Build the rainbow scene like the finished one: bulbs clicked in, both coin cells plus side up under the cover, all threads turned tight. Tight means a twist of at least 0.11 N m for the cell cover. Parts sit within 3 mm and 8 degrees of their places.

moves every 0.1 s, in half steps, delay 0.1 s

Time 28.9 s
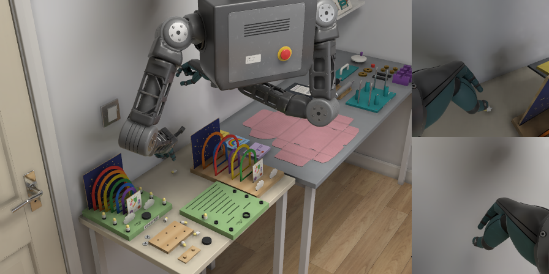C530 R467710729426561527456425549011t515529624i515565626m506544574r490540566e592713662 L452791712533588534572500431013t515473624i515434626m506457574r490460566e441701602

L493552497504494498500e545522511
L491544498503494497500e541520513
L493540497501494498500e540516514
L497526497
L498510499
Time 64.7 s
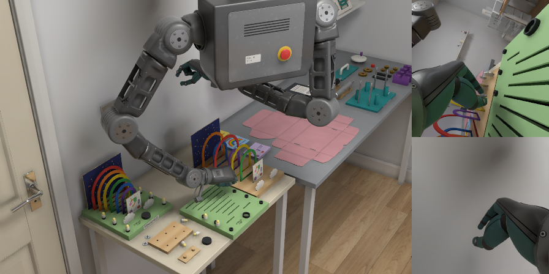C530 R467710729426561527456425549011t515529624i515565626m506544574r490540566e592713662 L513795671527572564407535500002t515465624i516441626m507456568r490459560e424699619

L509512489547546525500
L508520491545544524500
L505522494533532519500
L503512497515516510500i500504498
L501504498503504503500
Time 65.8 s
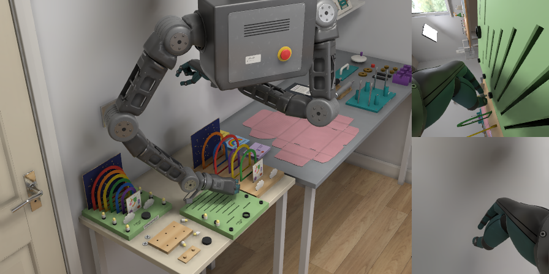C530 R467710729426561527456425549011t515529624i515565626m506544574r490540566e592713662 L516799669541550576411505546002t515465625i516441625m507456568r490459560e424701626

L500508503503500503500
hold
L500502500
L500502500
hold
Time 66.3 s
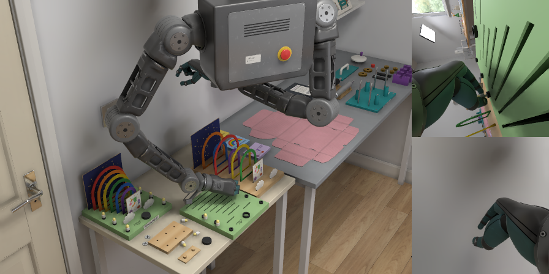C530 R467710729426561527456425549011t515529624i515565626m506544574r490540566e592713662 L515800669541550577411502546002t515465625i516441625m507456568r490459560e425702626

L500502500
L500502500
L500504500
L500504500
L500504500
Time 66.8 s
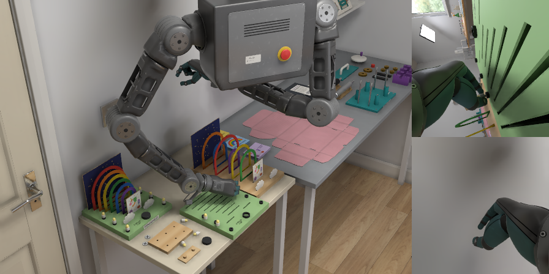C530 R467710729426561527456425549011t515529624i515565626m506544574r490540566e592713662 L515801669541550577411503546002t516465625i516441625m507456568r490459560e425702626

hold
hold
hold
Lt500498500i500502500
Lt499500500i500501500
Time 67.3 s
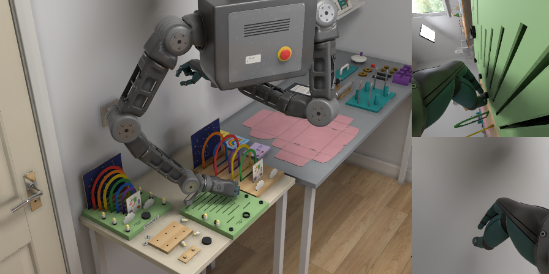C530 R467710729426561527456425549011t515529624i515565626m506544574r490540566e592713662 L515801669541550577411503546002t516465624i516441625m507456568r490459560e426703626

Lt500502500i500498500
Lt500504500i500496500
hold
Lt500504500m500500501r500500501
Lm500500502r500501503
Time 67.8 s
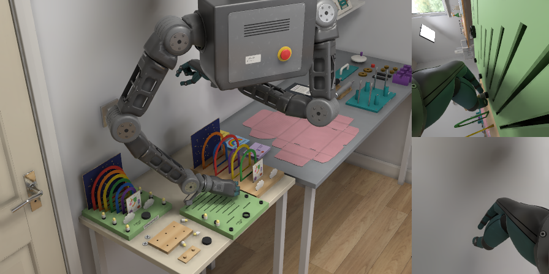C530 R467710729426561527456425549011t515529624i515565626m506544574r490540566e592713662 L515801669541550577411503546007t515468625i516437625m507456568r490459560e426702626

Lm500499503r500501504
L500486500m499499503r500500504
L498460499497500503500m499500502r500500503
L488442490491498514500m500500502
L472436480483498530500m500500502
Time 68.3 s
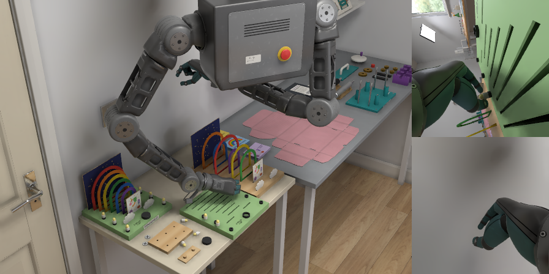C530 R467710729426561527456425549011t515529624i515565626m506544574r490540566e592713662 L515798669540550576411502546010t515471625i516436626m506456571r490460565e423701626

L455446466473496545500m500500502
L442468458466494558500
L433488449462494562500m500501501
L431496449461496564500
L424496451455504559500m500500501
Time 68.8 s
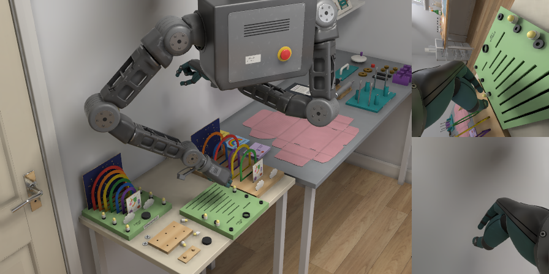C530 R467710729426561527456425549011t515529624i515565626m506544574r490540566e592713662 L502788660511578562414477545010t515471625i516436626m506456573r490460566e411688620

L419496450445512548500e484492539
L418498452437520536500e484494551
L421500451430524526500e487500557
L427512459431526519500
L434532464433526516500
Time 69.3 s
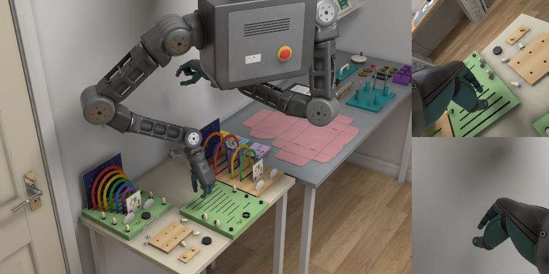C530 R467710729426561527456425549011t515529624i515565626m506544574r490540566e592713662 L481788646481596520432472568010t515471625i516436626m506456574r490460566e407686629

L449552474444520512500
L469564485460514508500
L485554493477508507500
L496528499
hold
